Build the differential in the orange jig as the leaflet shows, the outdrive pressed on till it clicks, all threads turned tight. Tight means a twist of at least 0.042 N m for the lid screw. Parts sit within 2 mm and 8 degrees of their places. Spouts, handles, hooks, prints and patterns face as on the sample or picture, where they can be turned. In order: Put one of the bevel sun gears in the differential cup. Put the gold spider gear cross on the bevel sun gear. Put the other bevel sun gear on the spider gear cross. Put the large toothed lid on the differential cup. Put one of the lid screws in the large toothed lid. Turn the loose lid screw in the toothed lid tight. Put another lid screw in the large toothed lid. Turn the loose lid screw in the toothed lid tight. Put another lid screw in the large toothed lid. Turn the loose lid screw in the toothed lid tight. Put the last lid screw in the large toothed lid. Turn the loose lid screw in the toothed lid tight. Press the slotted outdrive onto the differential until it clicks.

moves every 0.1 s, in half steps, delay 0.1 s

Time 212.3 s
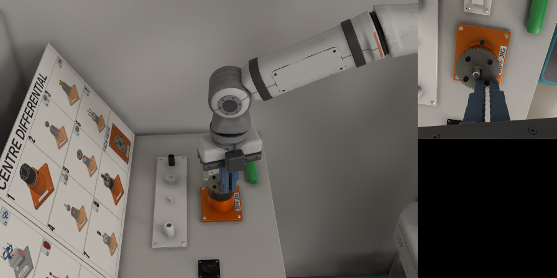C540 R505684424500600500600500507006e592592422

R501498502501510502505
R502498501501452502500
R506500500500408500500
R507500502500388500500
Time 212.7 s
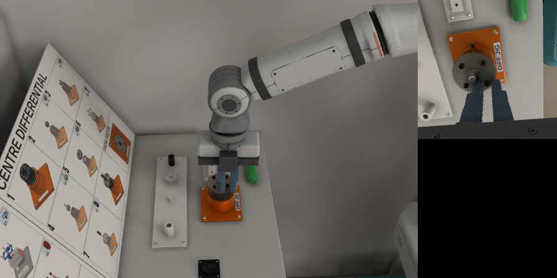C540 R505683425500600500599500512011e593592422

R507500504500380500500
R506498505500378500500
R504500505502378499500
R502500506502380499500
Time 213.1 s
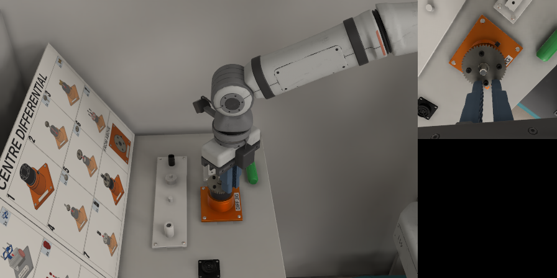C540 R507683425500600500555500584011e594592423

R502500506500384500500
R500500506500396500490
R501500504500440500500
R500500500500494500500
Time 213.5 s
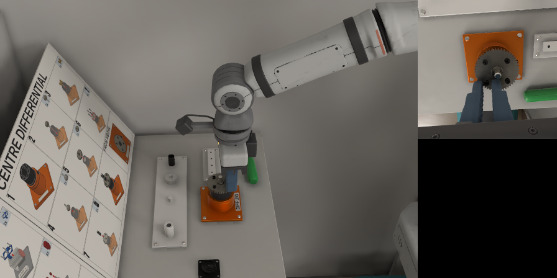C540 R507683427500600500480500598007e594592423

R501500498500550500500
R501500496500588500500
R498500494500608500500
R498500494500616500500
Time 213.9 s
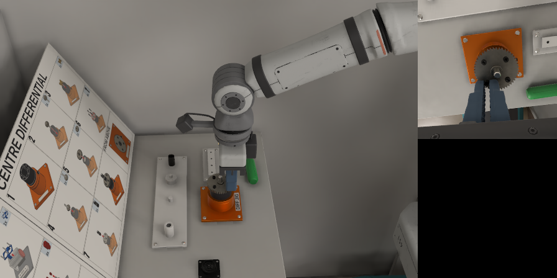C540 R507683426500600500521500598006e594592423

R496500495500620500500
R494500495500622500500
R493500498500622500500
R494500500498618501500
